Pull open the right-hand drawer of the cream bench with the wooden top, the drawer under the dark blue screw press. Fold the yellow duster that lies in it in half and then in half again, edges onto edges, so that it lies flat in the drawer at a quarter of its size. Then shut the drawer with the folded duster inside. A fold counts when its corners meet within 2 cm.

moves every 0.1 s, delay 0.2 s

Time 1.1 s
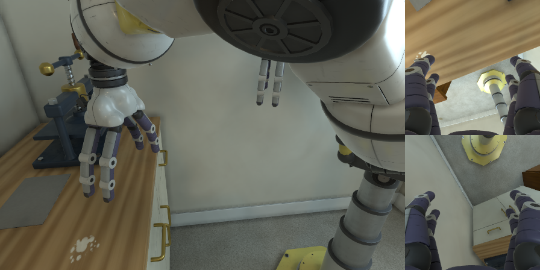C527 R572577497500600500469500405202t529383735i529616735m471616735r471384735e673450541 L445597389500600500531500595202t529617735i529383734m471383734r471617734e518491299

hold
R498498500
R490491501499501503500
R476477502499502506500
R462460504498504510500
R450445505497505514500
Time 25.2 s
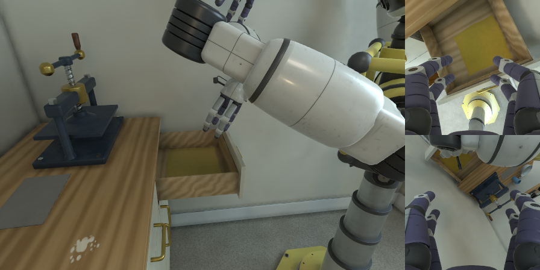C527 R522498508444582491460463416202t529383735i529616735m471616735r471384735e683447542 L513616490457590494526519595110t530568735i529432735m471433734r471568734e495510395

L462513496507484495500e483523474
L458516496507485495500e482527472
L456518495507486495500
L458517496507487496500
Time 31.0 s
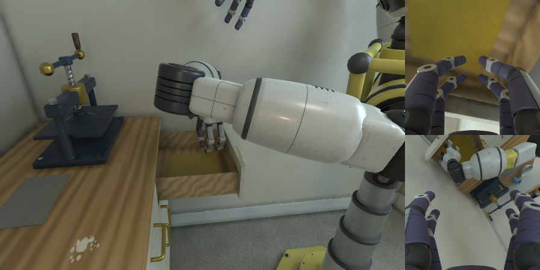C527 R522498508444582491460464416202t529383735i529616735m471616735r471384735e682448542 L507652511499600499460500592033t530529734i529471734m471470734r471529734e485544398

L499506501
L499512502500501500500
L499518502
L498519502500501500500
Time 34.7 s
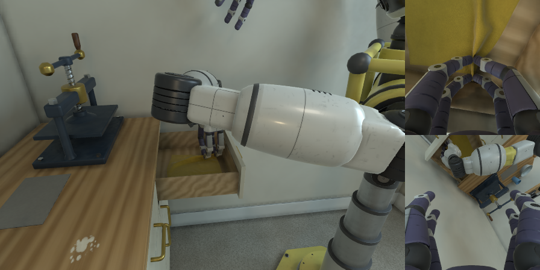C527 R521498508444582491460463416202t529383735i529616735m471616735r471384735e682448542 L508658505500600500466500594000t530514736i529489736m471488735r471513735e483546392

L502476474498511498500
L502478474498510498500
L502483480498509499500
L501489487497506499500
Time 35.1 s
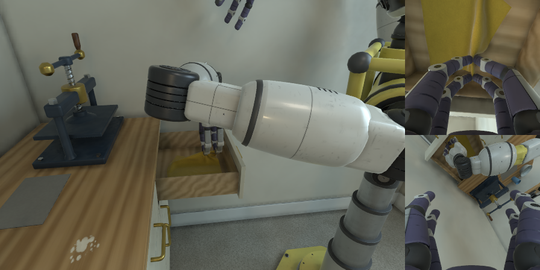C527 R521498508444582491460463416202t529383735i529616735m471616735r471384735e682447542 L509647495502600499481501598000t530514735i529489736m471488735r471513735e481541381

L500495493
L499498498498501499500
hold
hold
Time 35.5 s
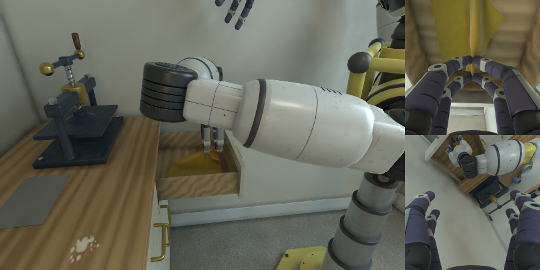C527 R522498508444582491460463416202t529383735i529616735m471616735r471384735e682447542 L509643490502600497489503599000t530514735i529489736m471488735r471513735e481540379

hold
hold
L501502495500502500500
L502504491500505500500
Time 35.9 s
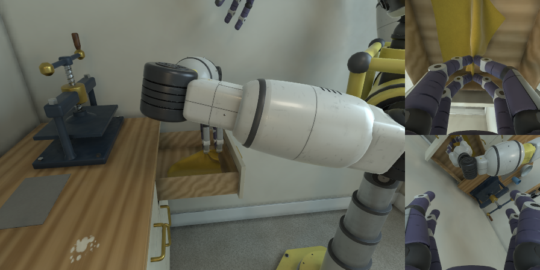C527 R522498508444582491460464416202t529383735i529616735m471616735r471384735e682447542 L509643490503600497489504599000t530514735i529489736m471488735r471513735e481540379

L502507486499509499500
L502508482499512498500
L503510480499513498500
L503511480499512498500
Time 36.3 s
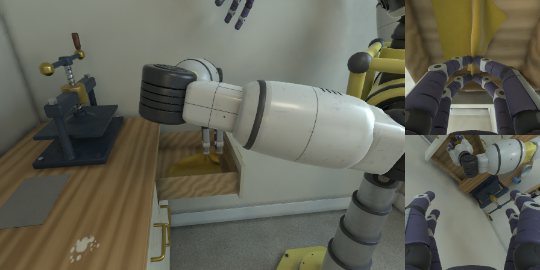C527 R522498508444582491460463416202t529383735i529616735m471616735r471384735e682447542 L510645486503600496498504600000t530514735i529489736m471488735r471513735e480542375

L504515480498510499500
L503519482499506500500
L503522484499503500500e498509492
L502522488499501499500e498508493
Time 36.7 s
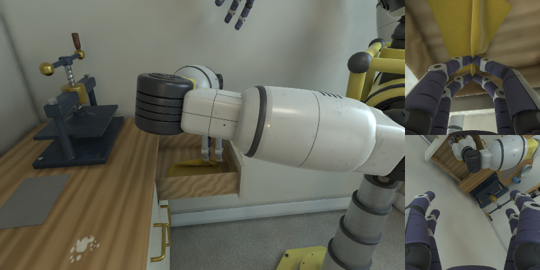C527 R522498508444582491460463416202t529383735i529616735m471616735r471384735e682447542 L512652476504600494515505599000t530514735i529489736m471488735r471513735e479545369

L502519490e499506496
L502515492e499506496
L501508496
hold
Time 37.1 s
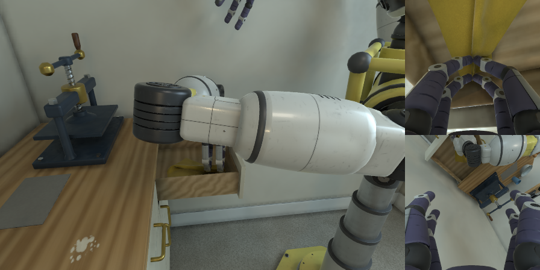C527 R522498508444582491460464416202t529383735i529616735m471616735r471384735e682448542 L513660472505600493516506598000t530514735i529489736m471488735r471513735e479548367

L500500500
hold
Lm500511495
Lt500497498i500505497m500504497r500495497
Lt500508499i500491499m500492499r500507499
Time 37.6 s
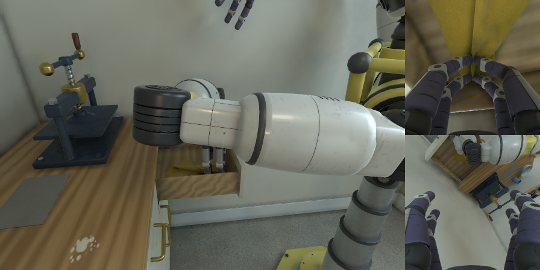C527 R522498508444582491460464416202t529383735i529616735m471616735r471384735e682448542 L513661471505600493516506598000t530514735i529489736m471488735r471513735e479549367

Lt500515499i500482499m500483499r500516499
Lt500516500i500481500m500482500r500518500
Lt500509500r500512500
Li500495500m500495500
hold
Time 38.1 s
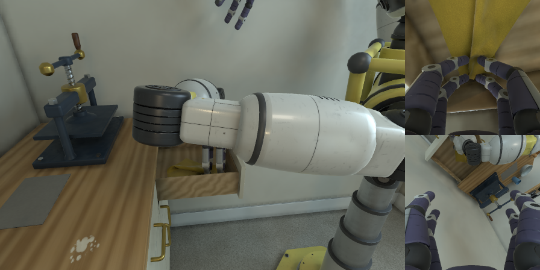C527 R522498508444582491460464416202t529383735i529616735m471616735r471384735e682448542 L513661471505600493516506598031t530529734i529473734m471472734r471528734e479549367

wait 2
L500498500r500499500
L499491500
L497483501500501500500
L491476505501503501500
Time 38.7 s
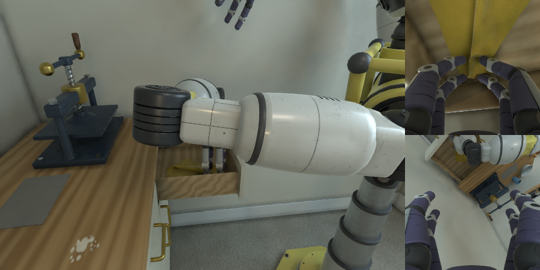C527 R521498508444582491460464416202t529383735i529616735m471616735r471384735e682448542 L513659471505600493516506598034t530530734i529470734m471470734r471530734e479548366

L484474512501506501500
L474479521502512501500
L465486529502516502500e502495515
L461492533503518503500e502498517
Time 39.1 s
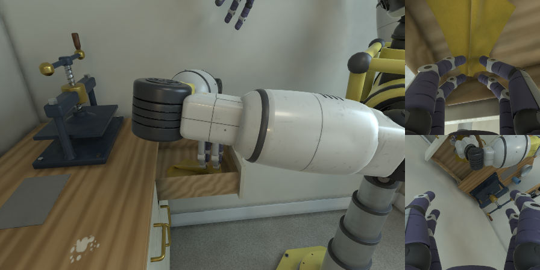C527 R522498508444582491460464416202t529383735i529616735m471616735r471384735e682447542 L504649478503600496529504596034t530530734i529470734m471470734r471530734e479545367

L459494535503518503500e502500518
L459500534504519504500e502504518
L459505534505518504500e502505518
L463510531505517504500
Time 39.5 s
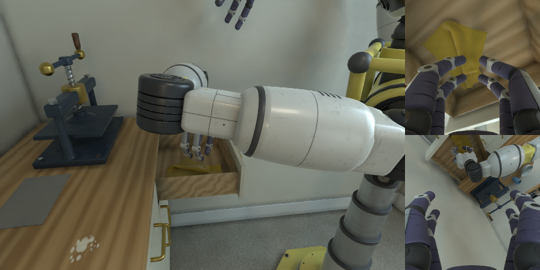C527 R522498508444582491460464416202t529383735i529616735m471616735r471384735e682447542 L489647490500600498551502586034t530530734i529470734m471470734r471530734e480545375

L465509529505516504500
L474508522504512504500
L482506515503507504500
L491503508503503503500
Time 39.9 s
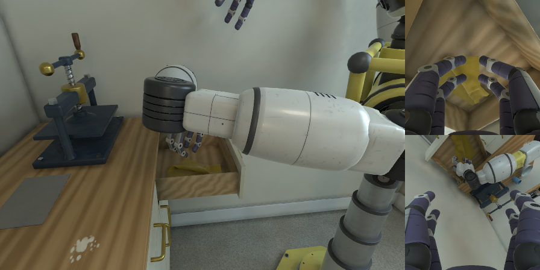C527 R521498508444582491460464416202t529383735i529616735m471616735r471384735e682447542 L475650501498600503569500572034t530530734i529470734m471470734r471530734e481549383

L497501502502501502500
hold
hold
L499506499500499501500
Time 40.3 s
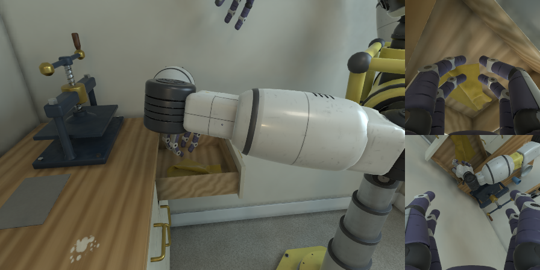C527 R522498508444582491460464416202t529383735i529616735m471616735r471384735e682447542 L472651503496600505571500570034t530530734i529470734m471470734r471530734e481550383

L498512498500498500500
L498518498500497500500
L497519498500497500500
L499518498500498500500
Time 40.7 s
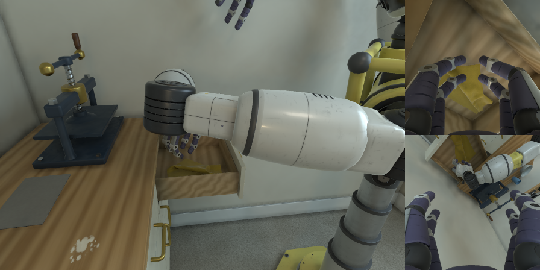C527 R521498508444582491460464416202t529383735i529616735m471616735r471384735e682447542 L471656503495600504569500573034t530530734i529470734m471470734r471530734e480552383

L499513499
L499511499
L500510500
hold
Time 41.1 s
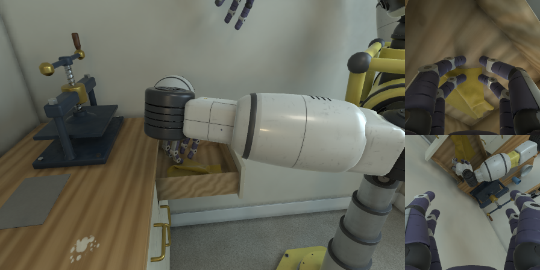C527 R522498508444582491460464416202t529383735i529616735m471616735r471384735e682447542 L471661502495600504568500573034t530530734i529470734m471470734r471530734e480555383

L500502500m500500501r500501501
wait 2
L499502499t500496500i500505500m500504500r500497501
L498502498m500505500r500496500
L497502497t500496500i500505500
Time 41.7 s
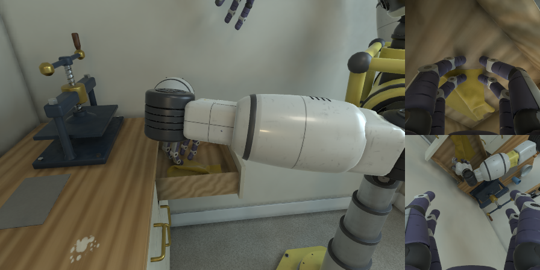C527 R522498508444582491460464416202t529383735i529616735m471616735r471384735e682447542 L471662502495600504568500573033t530529734i529471734m471471734r471529734e480556383

L497502497t500496500i500505500m500505500r500495500
L498502497t500496500i500505500m500504500
L498502497t500496500i500505500m500504500r500496500
L497502497t500496500i500505500m500504500r500496500
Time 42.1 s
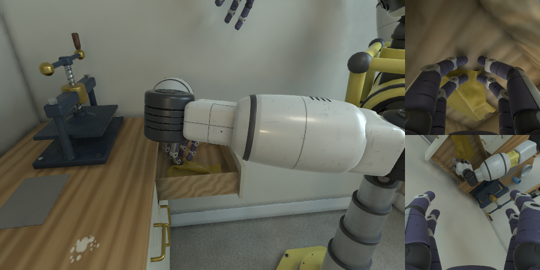C527 R522498508444582491460464416202t529383735i529616735m471616735r471384735e682447542 L470663501495600504568500573022t530524734i529477735m471477734r471524734e480556382

L497502497t500496500i500505500m500504500
L497502497t500496500i500505500m500504501r500497501
L497502497t500496500i500505500m500503501r500497501
L497502497t500496500i500505500m500504501r500497501
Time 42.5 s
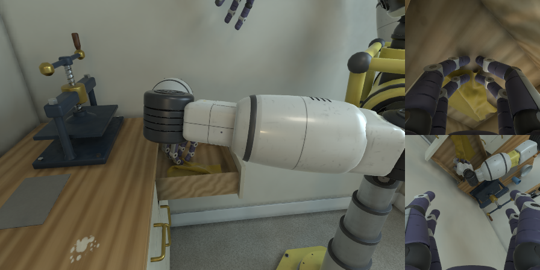C527 R522498508444582491460464416202t529383735i529616735m471616735r471384735e682447542 L469663500495600504568500573009t530518734i529483735m471483734r471519734e480556381

L497502497t500496500i500505500m500504500r500496500
Lt500496500i500505500m500505500r500496500
Lt500496500i500505500m500505500r500496500
Lt500496501i500505500r500496501
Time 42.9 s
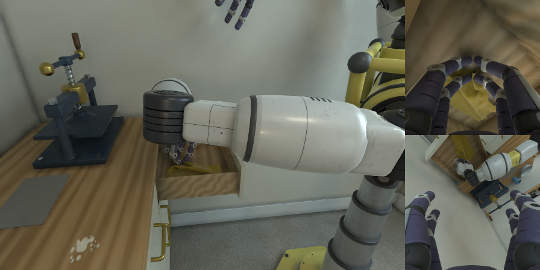C527 R522498508444582491460464416202t529383735i529616735m471616735r471384735e682447542 L468663499495600504568500573000t530514734i529488735m471487734r471515734e480556380

Lt500495500i500506499m500505500r500495500
L500501499501499501500t500494500m500501500r500499500
L499495497501497502500t500496498m500504498r500496498
L499487496501495504500t500493497i500511496m500509497r500491497e500487495
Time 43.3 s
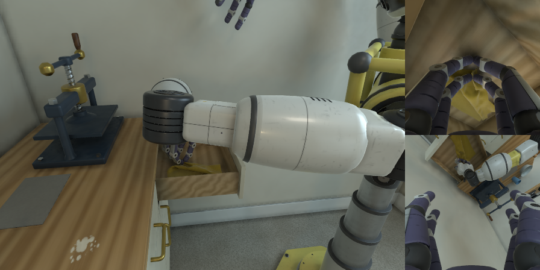C527 R522498508444582491460464416202t529383735i529616735m471616735r471384735e682447542 L468662499495600504568500573000t530511736i529490736m471488736r471514735e480555380

L499478495501493505500t500490495i500515494m500513495r500487495e501480495
Re500499499 L500475494501492506500e501481494
L499477491501491506500r500487495
L499481490501490506500
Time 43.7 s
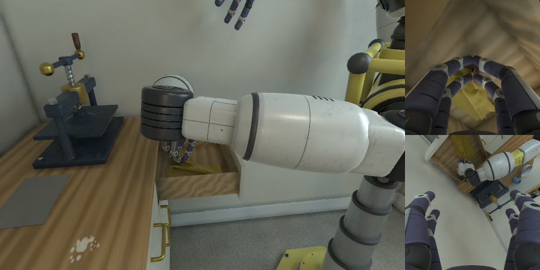C527 R522498508444582491460464416202t529383735i529616735m471616735r471384735e682448542 L468655497488599505560503580000t530510735i529490736m471489736r471514735e480549377

L499485488500489507500
L498486489500489507500
L498488487500489507500
L498490485500489507500
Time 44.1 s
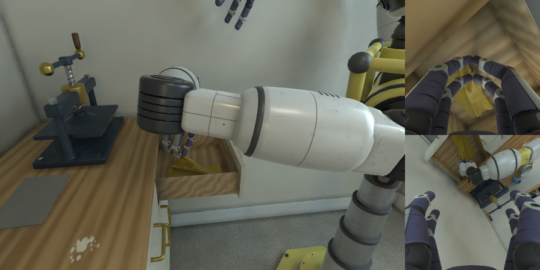C527 R521498508444582491460463416202t529383735i529616735m471616735r471384735e682447542 L467648493478597505548507587000t530510735i529490736m471489736r471514735e480544373

L498493484500489507500
L498496484500490506500
L498496486500492505500
L499497490500494504500
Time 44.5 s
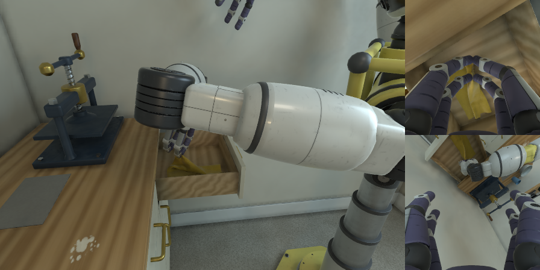C527 R522498508444582491460463416202t529383735i529616735m471616735r471384735e682447542 L465644486467594501531510595000t530510735i529490736m471489736r471514735e480540370

hold
L500500499
hold
hold
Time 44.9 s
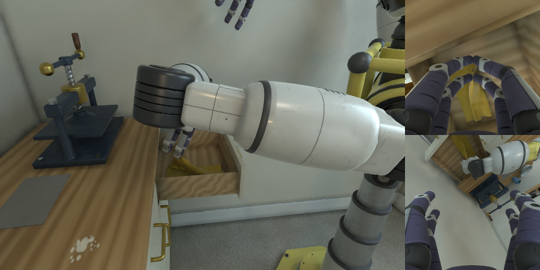C527 R522498508444582491460463416202t529383735i529616735m471616735r471384735e682447542 L465643483463593500525510596000t530510735i529490736m471489736r471514735e480539369

hold
hold
hold
hold
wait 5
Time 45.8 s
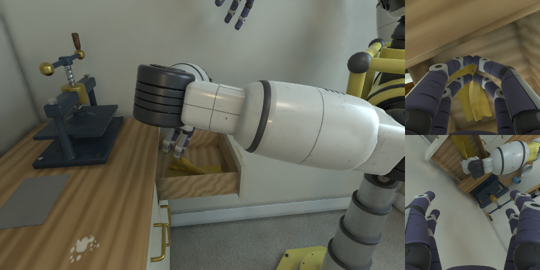C527 R522498508444582491460464416202t529383735i529616735m471616735r471384735e682447542 L465643483463593499526511596000t530510735i529490736m471489736r471514735e480539370

hold
hold
hold
hold
hold
L500500500500499500500
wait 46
L499501497500498502500
L499502493500496503500
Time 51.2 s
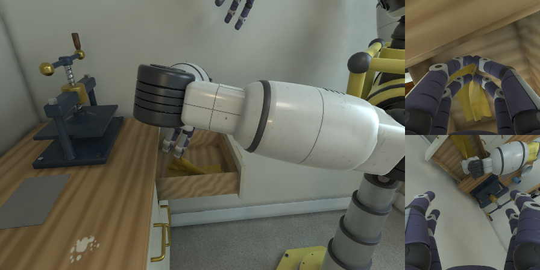C527 R522498508444582491460464416202t529383735i529616735m471616735r471384735e682447542 L465643483463593499524511596000t530510735i529490736m471489736r471514735e480539370

L498503489501493505500
L497504486501491506500e501495500
L497504485501491506500e501496501
L497503486500491506500
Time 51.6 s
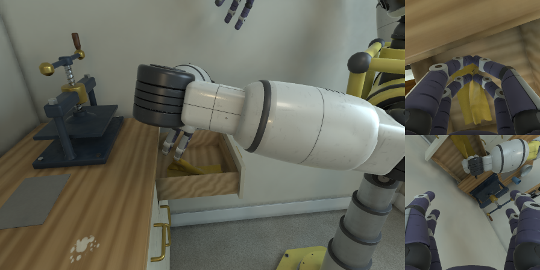C527 R521498508444582491460463416202t529383735i529616735m471616735r471384735e682447542 L464644479458590496515511598000t530510735i529490736m471489736r471514735e480539369

L497506485500491506500
L496509485500491506500
L495511485500491506500
L495513486500492505500
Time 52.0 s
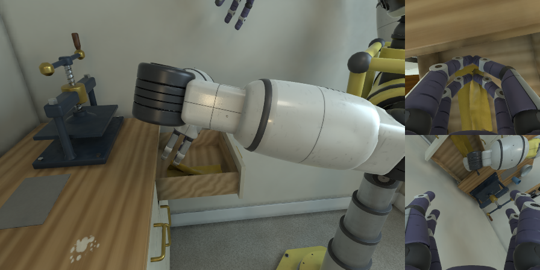C527 R522498508444582491460464416202t529383735i529616735m471616735r471384735e682447542 L462647471450586491499510599000t530510735i529490736m471489736r471514735e480539369

L495516487500493504500
L495518488500495503500
L495517491500497502500
L497515494
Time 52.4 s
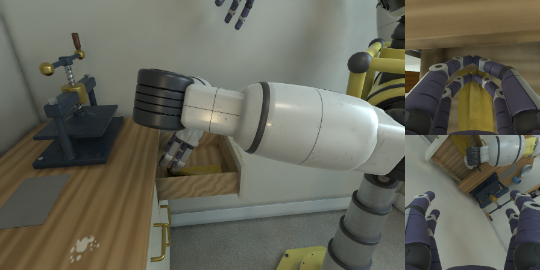C527 R521498508444582491460464416202t529383735i529616735m471616735r471384735e682447542 L460654466446583486489510599000t530510735i529490736m471489736r471514735e480543370

L498509498
hold
hold
L501499500
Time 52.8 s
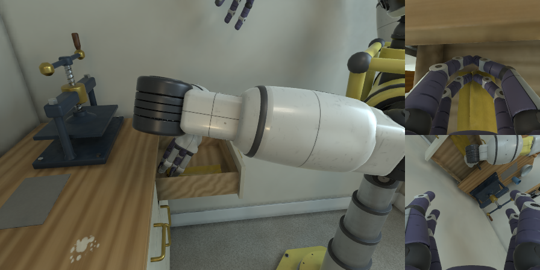C527 R522498508444582491460464416202t529383735i529616735m471616735r471384735e682447542 L459657465446583486489510599000t530510735i529490736m471489736r471514735e479545369

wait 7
Lt500493497i500511495m500510496r500490496
Lt500502498i500501497m500501497r500498497
Lt500510499i500490498m500491499r500506499
Lt500512499i500487499m500488499r500509499
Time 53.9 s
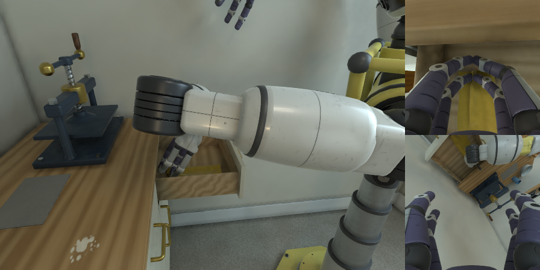C527 R522498508444582491460464416202t529383735i529616735m471616735r471384735e682447542 L459657465446583486489510599000t530511735i529490736m471489735r471514735e479545369

Lm500488501r500510501
Lm500494500r500505500
Lr500501500
hold
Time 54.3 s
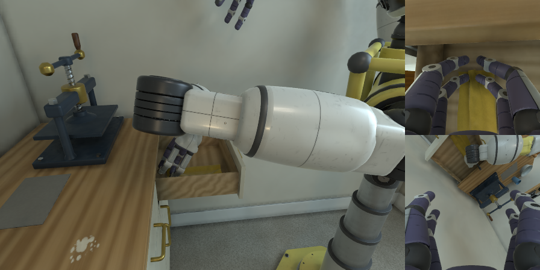C527 R522498508444582491460464416202t529383735i529616735m471616735r471384735e682447542 L459657465446583486489510599020t530523734i529477735m471477734r471523734e479545369

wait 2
L501495500
L502488500
L507481502500500499500
L513477504501500497500e502487498
L521478508502500493500e502487497
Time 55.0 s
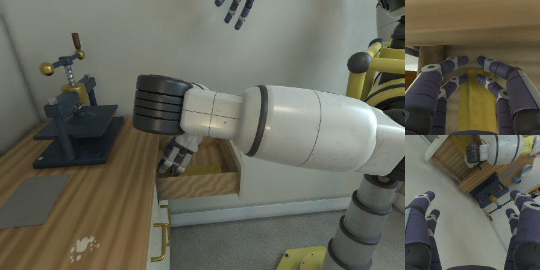C527 R522498508444582491460464416202t529383735i529616735m471616735r471384735e682447542 L460652465446583486489509599021t530523734i529477735m471477734r471523734e479543369

L530482513503500488500e501492496
L536488516504499485500e500498497
L538489518505499483500e500500498
L537490518505499483500
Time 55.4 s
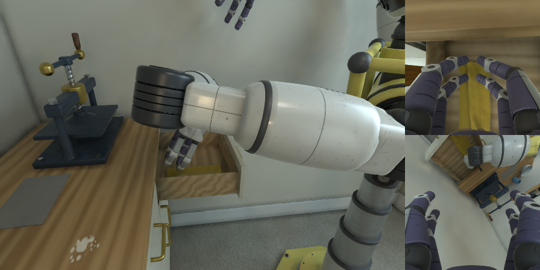C527 R522498508444582491460464416202t529383735i529616735m471616735r471384735e682447542 L471645469456589490490507599021t530523734i529477735m471477734r471523734e480539367

L533491516505500485500
L527493512504500488500
L518495509503500491500
L510498505502500494500
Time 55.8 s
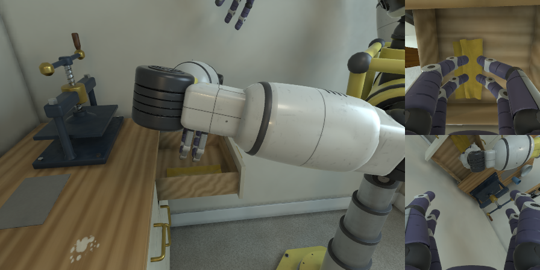C527 R522498508444582491460464416202t529383735i529616735m471616735r471384735e682447542 L486641477476597496491501600021t530523734i529477735m471477734r471523734e480540367

L504500502
hold
hold
L500501500500500499500i500501500
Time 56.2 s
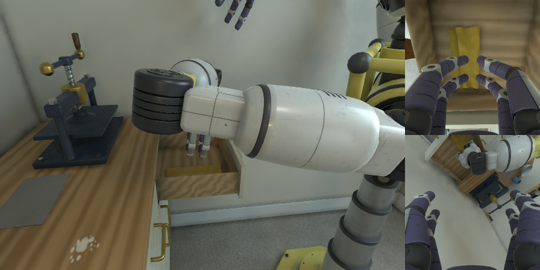C527 R521498508444582491460464416202t529383735i529616735m471616735r471384735e682447542 L490640479482598498490500600021t530523734i529477735m471477734r471523734e480541366

L499508500500499497500t500496500i500505500m500504500r500496500
L497517501499499495500
L496527502499499493500t500496500i500505500m500504500r500496500
L496533503499499491500t500496500i500505499m500504500r500496500
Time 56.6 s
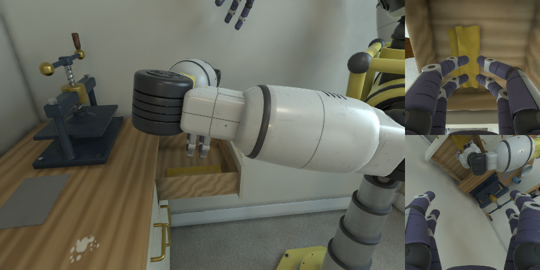C527 R522498508444582491460464416202t529383735i529616735m471616735r471384735e682447542 L490642479485599498490500599016t530521734i529480735m471478734r471521734e479543366

L496532502499499491500t500496501i500503500m500504501r500496501e498519503
L497529501499499493500t500497500i500502500m500504500r500496500
L498522500500499496500t500498499i500505499m500504499r500496499
L499516497t500499500i500501500m500502500r500499500
